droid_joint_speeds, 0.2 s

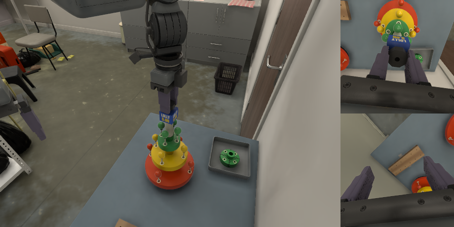R joints -28 129 11 126 -52 15 144, 376 -380 1149, 0 0 -100, 0 100 0, 94. L joints 120 -6 -133 104 -39 20 -139, 408 -24 1089, 0 0 -100, -39 92 0, 33. Torso joints 574. Base. Camera 744 -276 1429, -59 45 -67, 61 79 -1

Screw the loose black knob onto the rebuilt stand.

[0.00, 0.00, 0.00, 0.00, 0.00, 0.00, 0.00, 0.00, 0.01, 0.00, 0.00, 0.00, 0.01, 0.01, -0.04, 0.54, 0.001, 0.000, 0.000, 0.00]
